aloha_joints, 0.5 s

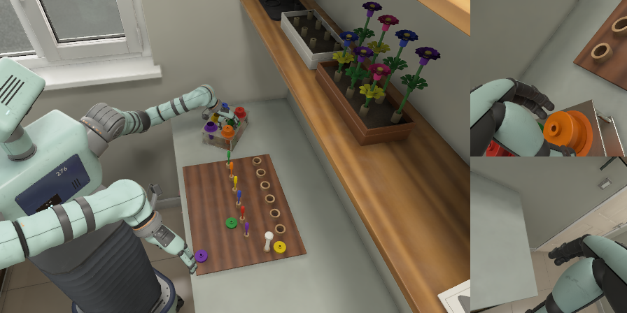R joints 126 34 -99 95 -115 79 -114, 481 38 363, 0 0 -100, 100 0 0, 81, tips 13 -10 103, 18 89 104, 3 90 105. L joints -24 39 58 96 75 -87 19, 167 709 113, -2 1 -100, -78 -63 1, 50, tips 12 -8 105, 19 -71 105, 3 -70 105. Torso joints 339. Base. Camera 782 -175 1096, -37 57 -74, 83 55 1
[-0.427, 0.680, 1.019, 1.671, 1.309, -1.525, 0.327, 0.61, 0.012, -0.008, 0.105, 0.019, -0.071, 0.105, 0.003, -0.070, 0.105, 2.200, 0.600, -1.726, 1.658, -2.009, 1.387, -1.982, 1.00, 0.013, -0.010, 0.103, 0.018, 0.089, 0.104, 0.003, 0.090, 0.105, 0.339, 0.000, 0.000, 0.000]

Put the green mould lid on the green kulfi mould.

[-0.447, 0.732, 0.973, 1.870, 1.478, -1.657, 0.401, 0.97, 0.012, 0.007, 0.105, 0.018, -0.084, 0.105, 0.004, -0.084, 0.105, 2.200, 0.600, -1.726, 1.658, -2.009, 1.387, -1.982, 1.00, 0.013, -0.010, 0.103, 0.018, 0.089, 0.104, 0.003, 0.090, 0.105, 0.339, 0.000, 0.000, 0.000]
